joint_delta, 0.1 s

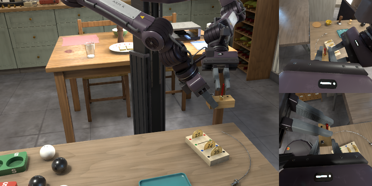R joints 19 75 -50 105 -33 1 51, 455 -273 920, 37 48 -80, 79 -61 0, 40. L joints 31 1 -72 82 -1 -42 37, 479 -253 972, 56 -60 -57, -73 -68 0, 18. Torso joints 856. Camera 880 -962 1331, -67 60 -43, 68 73 -4

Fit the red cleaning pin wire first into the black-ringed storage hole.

R500500500500501501500490 L500500500500500499500495
